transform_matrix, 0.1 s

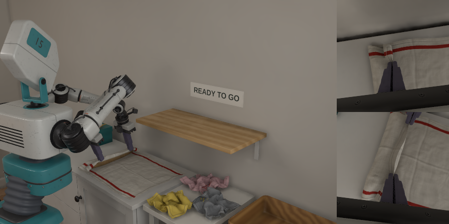R 396 -28 99, 38 -3 -93, -9 -100 0, 2. L 583 -75 98, 24 -5 -97, -23 -97 0, 2. Base. Camera -827 -1206 839, 81 51 -29, 53 -85 -1
right matrix: 0.922 -0.089 0.378 0.396 -0.084 -0.996 -0.031 -0.028 0.379 -0.003 -0.925 0.099; gripper: 0.002
left matrix: 0.943 -0.229 0.241 0.583 -0.223 -0.973 -0.055 -0.075 0.247 -0.002 -0.969 0.098; gripper: 0.002
base: 0.000 0.000 0.000

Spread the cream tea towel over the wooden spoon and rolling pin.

right matrix: 0.922 -0.089 0.378 0.395 -0.084 -0.996 -0.031 -0.033 0.379 -0.003 -0.925 0.096; gripper: 0.005
left matrix: 0.943 -0.229 0.241 0.582 -0.223 -0.973 -0.054 -0.080 0.247 -0.003 -0.969 0.096; gripper: 0.000
